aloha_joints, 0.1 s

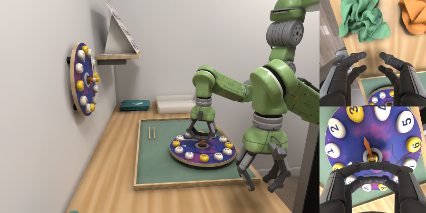R joints -26 0 53 60 120 147 -6, 489 -3 77, 2 -1 -100, -88 47 -2, 0, tips 19 -8 125, 18 4 125, -18 6 128, -18 -5 128. L joints 22 -26 83 59 112 158 -101, 430 339 123, 0 0 -100, 98 -18 0, 29, tips 19 23 147, 18 -23 146, -18 -23 146, -18 22 146. Torso joints 696. Base. Camera 697 784 463, -5 -96 -29, -100 6 -2
[0.385, -0.451, 1.457, 1.025, 1.947, 2.755, -1.759, 0.23, 0.019, 0.023, 0.147, 0.018, -0.023, 0.146, -0.018, -0.023, 0.146, -0.018, 0.022, 0.146, -0.450, -0.004, 0.924, 1.054, 2.086, 2.572, -0.111, 0.00, 0.019, -0.008, 0.125, 0.018, 0.004, 0.125, -0.018, 0.006, 0.128, -0.018, -0.005, 0.128, 0.696, 0.000, 0.000, 0.000]

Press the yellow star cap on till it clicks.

[0.382, -0.445, 1.461, 1.014, 1.943, 2.758, -1.760, 0.23, 0.019, 0.022, 0.146, 0.018, -0.023, 0.147, -0.018, -0.023, 0.147, -0.018, 0.022, 0.146, -0.446, -0.009, 0.881, 1.076, 2.122, 2.541, -0.084, 0.00, 0.019, -0.002, 0.125, 0.018, -0.005, 0.122, -0.018, -0.005, 0.121, -0.018, 0.006, 0.121, 0.695, 0.000, 0.000, 0.000]
